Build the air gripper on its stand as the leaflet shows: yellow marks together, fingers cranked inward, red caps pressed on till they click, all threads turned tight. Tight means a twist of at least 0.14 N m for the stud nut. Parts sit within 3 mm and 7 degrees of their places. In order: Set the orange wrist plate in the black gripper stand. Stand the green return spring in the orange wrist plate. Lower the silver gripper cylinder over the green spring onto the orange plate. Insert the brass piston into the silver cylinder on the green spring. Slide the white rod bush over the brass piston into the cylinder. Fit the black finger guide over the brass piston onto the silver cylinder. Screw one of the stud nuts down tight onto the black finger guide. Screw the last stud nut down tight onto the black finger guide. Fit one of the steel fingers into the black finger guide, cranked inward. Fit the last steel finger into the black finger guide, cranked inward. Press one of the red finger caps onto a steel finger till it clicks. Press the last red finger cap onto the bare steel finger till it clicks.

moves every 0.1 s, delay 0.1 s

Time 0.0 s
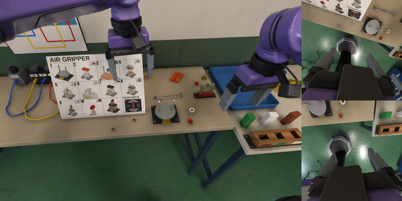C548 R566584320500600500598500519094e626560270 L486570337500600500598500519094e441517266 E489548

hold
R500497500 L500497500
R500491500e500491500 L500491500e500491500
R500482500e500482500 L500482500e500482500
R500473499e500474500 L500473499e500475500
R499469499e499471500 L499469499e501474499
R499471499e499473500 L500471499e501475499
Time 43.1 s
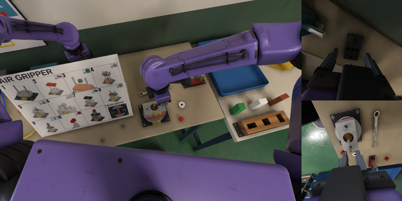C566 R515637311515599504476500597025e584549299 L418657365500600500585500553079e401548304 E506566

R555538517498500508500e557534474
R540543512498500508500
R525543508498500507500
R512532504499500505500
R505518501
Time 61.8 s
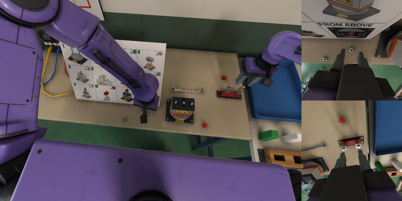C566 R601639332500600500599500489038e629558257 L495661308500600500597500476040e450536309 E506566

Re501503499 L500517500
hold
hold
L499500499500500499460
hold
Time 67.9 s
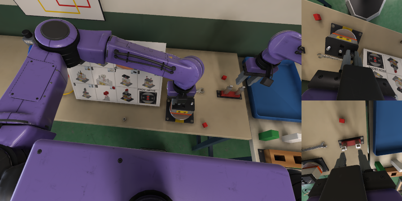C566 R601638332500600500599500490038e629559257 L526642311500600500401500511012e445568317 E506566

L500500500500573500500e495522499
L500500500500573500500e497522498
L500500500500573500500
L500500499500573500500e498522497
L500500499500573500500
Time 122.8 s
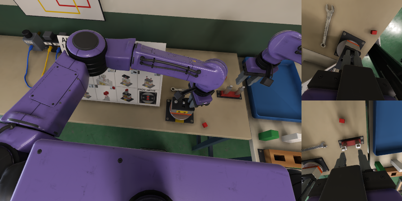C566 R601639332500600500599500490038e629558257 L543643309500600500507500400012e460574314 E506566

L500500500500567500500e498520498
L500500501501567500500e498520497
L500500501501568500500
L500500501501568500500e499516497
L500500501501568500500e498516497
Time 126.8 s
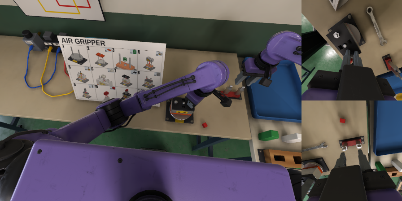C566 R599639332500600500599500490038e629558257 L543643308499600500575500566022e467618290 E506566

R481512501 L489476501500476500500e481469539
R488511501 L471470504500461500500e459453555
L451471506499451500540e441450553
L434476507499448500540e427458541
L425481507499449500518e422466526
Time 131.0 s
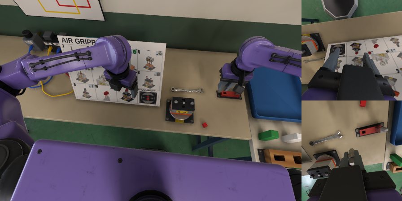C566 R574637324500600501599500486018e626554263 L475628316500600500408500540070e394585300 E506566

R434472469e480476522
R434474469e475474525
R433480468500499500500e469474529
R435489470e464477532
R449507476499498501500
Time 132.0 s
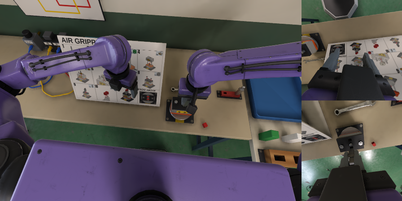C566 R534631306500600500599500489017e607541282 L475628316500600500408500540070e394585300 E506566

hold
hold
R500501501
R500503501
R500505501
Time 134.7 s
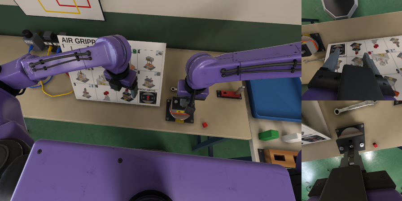C566 R534634306500600500599500490017e606542284 L475628316500600500408500540070e394585300 E506566

hold
R499502499
R500502499
R500502499500499500500
hold
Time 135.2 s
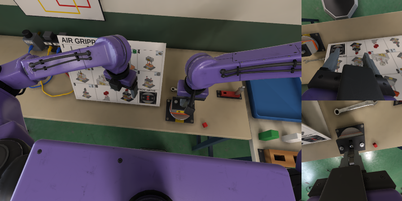C566 R534634306500600500599500490017e606542283 L475628316500600500408500540070e394585300 E506566

hold
R500502498
hold
R501502498
hold
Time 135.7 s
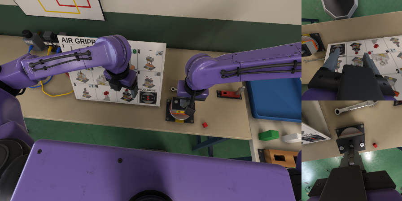C566 R534634306500600501600500490017e606542283 L475628316500600500408500540070e394585300 E506566

R502502499
R502502500
R502502501
R501501502
R500500502
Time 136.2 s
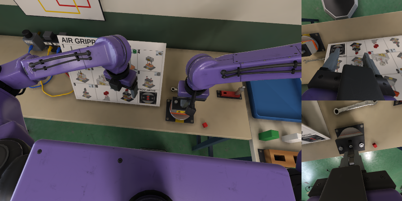C566 R534635306500600500600500490017e606542283 L475628316500600500408500540070e394585300 E506566

R500499502
R499499503
R498499503
hold
R497500502
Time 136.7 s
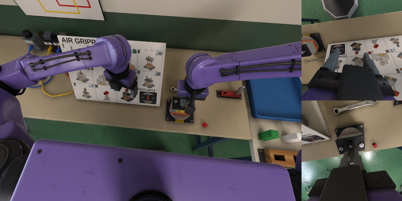C566 R534635306501600499600499490017e605542284 L475628316500600500408500540070e394585300 E506566

hold
R497500501
R497500500
hold
R497500499
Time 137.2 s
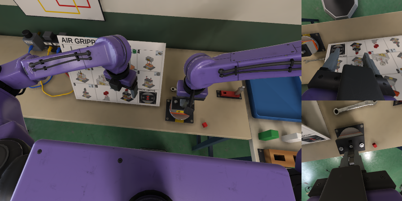C566 R534635306501600500600499490017e604542284 L475628316500600500408500540070e394585300 E506566

R498500499
R498500498
R499499498
hold
hold
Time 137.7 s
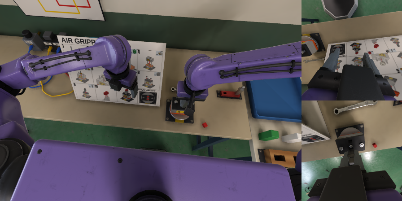C566 R534635306501600500600499490017e605542284 L475628316500600500408500540070e394585300 E506566

R499500499
R499501499
R499503499
R499504499
R499505500e502507502
R500505500
R500505500
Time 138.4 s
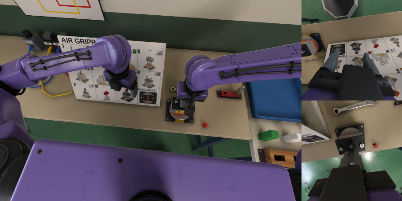C566 R534636306501600500600499490017e605543284 L475628316500600500408500540070e394585300 E506566

hold
hold
hold
R500500500500501500515
hold
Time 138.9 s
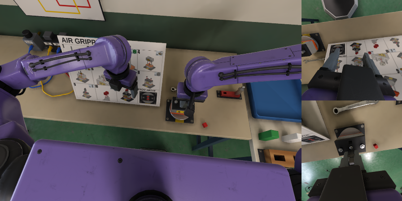C566 R534638306500600500600500490017e606544284 L475628316500600500408500540070e394585300 E506566

hold
hold
R500497499
R500481499
R501463500
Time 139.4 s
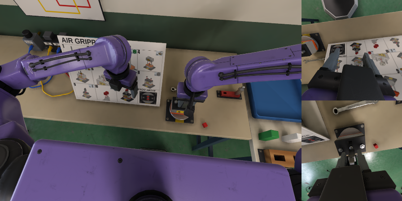C566 R534637306500600500599500489032e606544284 L475628316500600500408500540070e394585300 E506566

R506449502e512479477
R515448505e518484472
R536465512e529500467
R556488519e537515463
R571508524e540527462
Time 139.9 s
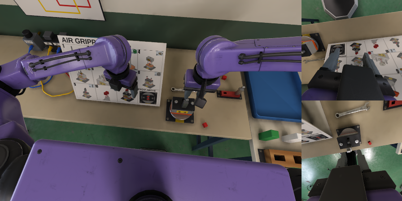C566 R539619308500600501599500489032e612538275 L475628316500600500408500540070e394585300 E506566

R576518526500500500506e536531462
R577522526e529532466
R576523525e523530469
R576523525e517527475
R576524525e513523479
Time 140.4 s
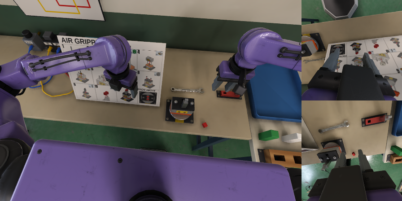C566 R570625318499600500599501489038e626550259 L475628316500600500408500540070e394585300 E506566

R576527525e508519487
R574529524e505517493
R561532520
R545533514
R526524508
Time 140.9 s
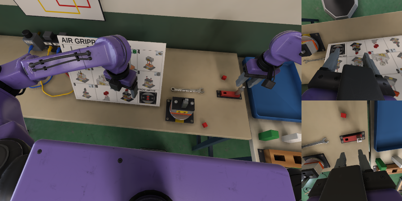C566 R602638329499600500599501489038e630559254 L475628316500600500408500540070e394585300 E506566

hold
R504504501500500499500
hold
hold
hold
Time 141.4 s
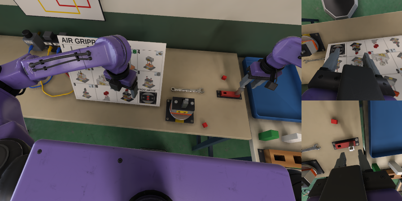C566 R607643331500600500599500489038e630560255 L475628316500600500408500540070e394585300 E506566

R500517500500503500500
R500534500500505500500
R500544500500506500500
R500540501500505500500
R500527500
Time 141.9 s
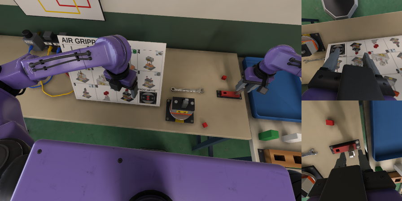C566 R607653331500600500599500484038e629561258 L475628316500600500408500540070e394585300 E506566

hold
hold
R500500500501500500462
hold
hold
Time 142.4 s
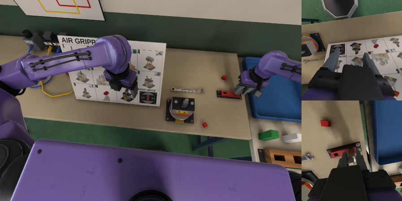C566 R607658331500600500598500482018e628563261 L475628316500600500408500540070e394585300 E506566

hold
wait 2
R500491499
R500482499500499500500
R499476499500494500500
R498477499500486500500e503498492
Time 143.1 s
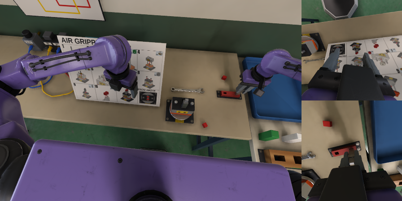C566 R607655330500600500599500483018e628562259 L475628316500600500408500540070e394585299 E506566

R491477498500470500500e503500492
R483477497500456500500e502499494
R470476493500445499500e501496496
R457476490500441499500e499495501
R446477487500440499500e497494506
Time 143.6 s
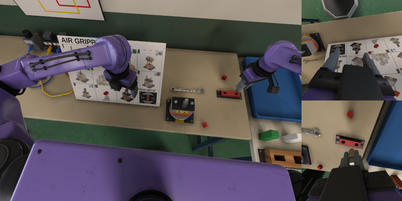C566 R600645329500600501593500538018e629561256 L475628316500600500408500540070e394585300 E506566

R439479485499440500500e494493513
R439481485499440500500e493493516
R442484485499439500500
R444485486500439500500
R445485486500439501500
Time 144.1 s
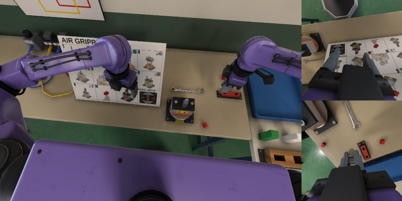C566 R575636323501600500527500596018e627558261 L475628316500600500408500540070e394585300 E506566

R443484486500439501500e484492526
R442484485499440500500e482495529
R439485485500440500500
R439488485500440500500
R446493486500440501500
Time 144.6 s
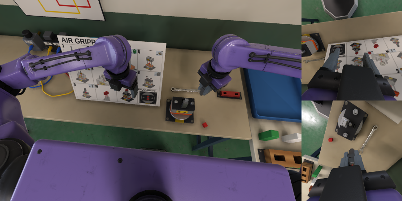C566 R550630317501600500440500580018e620554273 L475628316500600500408500540070e394585300 E506566

R457499489500441501500e478506526
R472505493500449501500e486514518
R486510496500459501500
R495509499500475501500
hold
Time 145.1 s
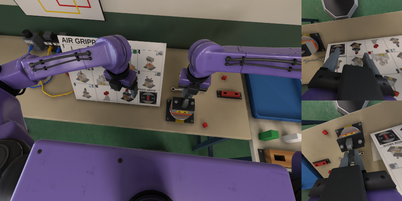C566 R536631313500600500401500516018e612557283 L475628316500600500408500540070e394585300 E506566

R500501500500497500500
hold
hold
hold
R500501500
R499504500
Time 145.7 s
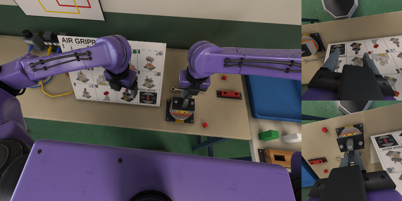C566 R535631314500600500401500510018e612558283 L475628316500600500408500540070e394585300 E506566

R499506500
R499507499
R500506500
R500506500
R500506500
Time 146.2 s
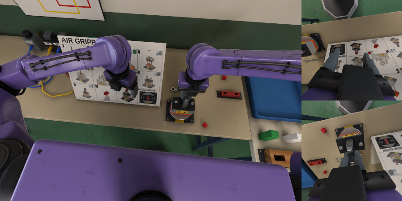C566 R535634313500600500401500511018e611559284 L475628316500600500408500540070e394585300 E506566

R500506499
R500506500
R500506500
R500506500
R500505500
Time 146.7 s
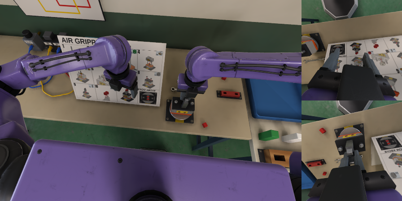C566 R535636313500600500401500511018e611560284 L475628316500600500408500540070e394585300 E506566

hold
R500501500
hold
hold
R500501500500500500515
hold
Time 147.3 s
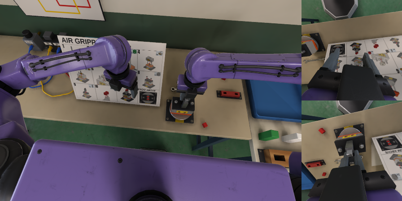C566 R535638314500600500401500511018e611561285 L475628316500600500408500540070e394585300 E506566

hold
hold
R500493500
R500476500
R500457500e503480493
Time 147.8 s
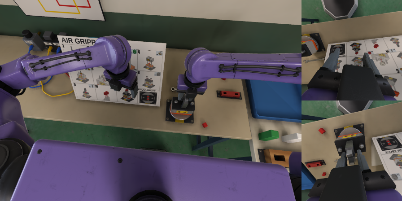C566 R535637314500600500401500511033e611560285 L475628316500600500408500540070e394585300 E506566

R500444500e503475491
R503447496500506500500
R513465489499522500500
R525491480499535500500
R536520472499539500500
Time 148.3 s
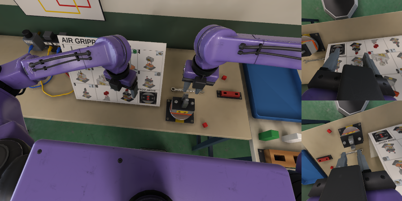C566 R538618312500600501403500524033e614551280 L475628316500600500408500540070e394585300 E506566

R543541466500537500500e533522460
R544553465500534500500e533532457
R542558466499534500511e528535457
R537562469499535499500e524533460
R530562474499536499500
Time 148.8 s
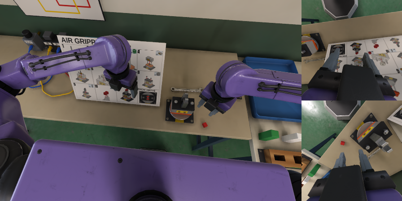C566 R555637298499600500430499571044e626559263 L475628316500600500408500540070e394585300 E506566

R521558481500533499500
R512546489500527499500
R506528495500516500500
R502512498500507500500
hold
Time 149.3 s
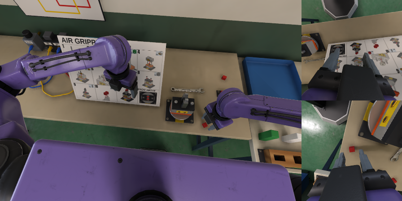C566 R562657292500600499464500593044e630568256 L475628316500600500408500540070e394585300 E506566

R500500500
hold
hold
R500509500500501500500
R499520500
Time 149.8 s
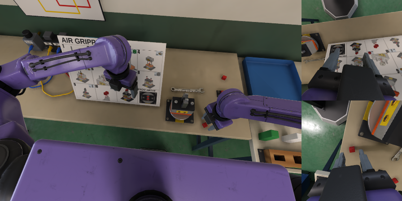C566 R562657292500600500464500593044e630568256 L475628316500600500408500540070e394585300 E506566

R499527500500502500500
R499526500
R500518500
R500509500
hold
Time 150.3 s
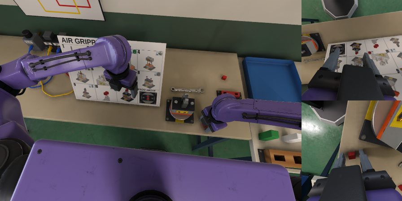C566 R562667292500600500466500594044e628571260 L475628316500600500408500540070e394585300 E506566

R500500500501500500460
R500500500500500500460
R500500500500500500475
hold
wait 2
R498481501500492500500e503497493
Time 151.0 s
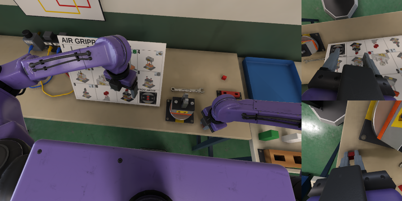C566 R562667292500600500466500594018e628571260 L475628316500600500408500540070e394585300 E506566

R495462503500483500500
R488443508500475500500
R481436513500471500500
R474434520500470500500e488472521
R469436524500470499500e484470529
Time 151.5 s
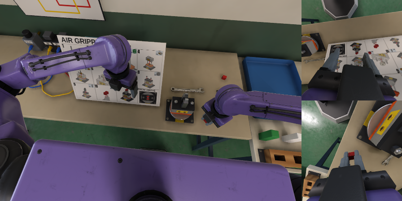C566 R559651294500600501444499583018e629565259 L475628316500600500408500540070e394585300 E506566

R465438527499470499500e478469535
R462441528499470500500
R459445530499466500500
R458454530500463501500
R466479524500463501500
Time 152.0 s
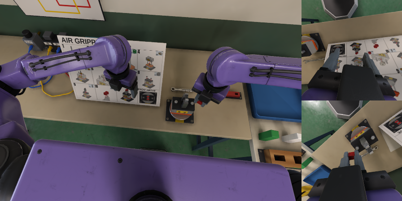C566 R545625306501600500414501550018e619552273 L475628316500600500408500540070e394585300 E506566

R477503516500467501500e484509522
R490513507500478501500
hold
R500503500501497500500
hold
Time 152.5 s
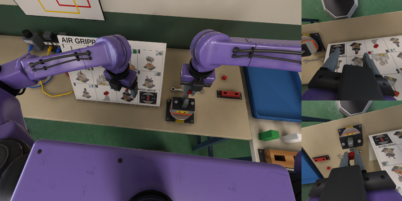C566 R535622312500600499401500511018e612552281 L475628316500600500408500540070e394585300 E506566

hold
hold
R500502501
R500504501
R500506500500501500500
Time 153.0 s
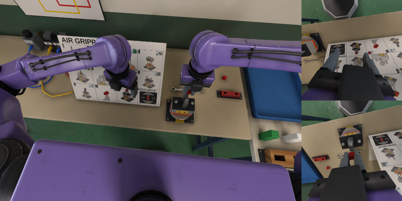C566 R535622312500600500401500510018e612552282 L475628316500600500408500540070e394585300 E506566

R499506500
R499506500
R499506500
R500506500
R500506500
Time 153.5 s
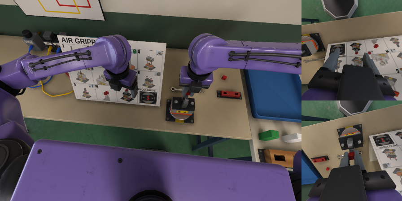C566 R535625313500600500401500511018e611553283 L475628316500600500408500540070e394585300 E506566

R500507500
R500507500
R500507500
R500505500
R500503500
